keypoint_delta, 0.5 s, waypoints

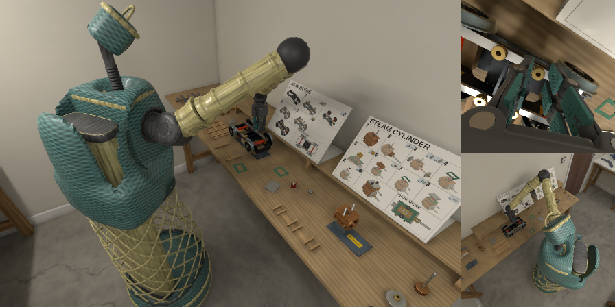R 141 760 1262, 1 100 0, 66 -1 -75, 24. Base. Camera 883, -2 60 80, 100 4 0

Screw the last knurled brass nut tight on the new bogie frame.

R500506501487500473515500526 B500500500
